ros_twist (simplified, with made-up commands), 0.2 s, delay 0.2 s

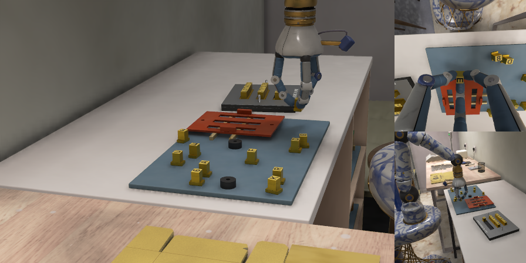R 374 7 75, 0 0 -100, 53 85 0, 12, tips 0 -16 146, 13 7 146, -11 6 145. Base. Camera 165 1185 395, 32 -90 -31, -94 -33 -3

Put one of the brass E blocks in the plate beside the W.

twist: {linear: {x: 0.089, y: -0.226, z: 0.001}, angular: {x: 0.02, y: 0.00, z: -1.37}}
gripper: {position: 0.000}
thumb: {thumb_x: 0.000, thumb_y: 0.006, thumb_z: 0.000}
index: {index_x: 0.000, index_y: 0.000, index_z: 0.000}
middle: {middle_x: 0.000, middle_y: 0.000, middle_z: 0.000}
cmd_vel: {linear: {x: 0.000, y: 0.000}, angular: {z: 0.00}}
